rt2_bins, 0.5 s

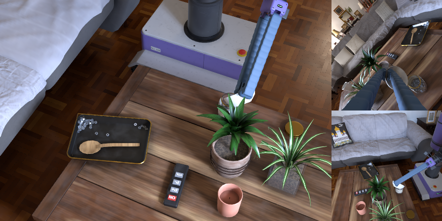R 399 -651 203, 1 -80 -59, -57 48 -66, 6. Camera 649 -1712 1427, -28 56 -78, 90 43 -2

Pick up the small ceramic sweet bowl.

0 124 130 130 122 120 124 255
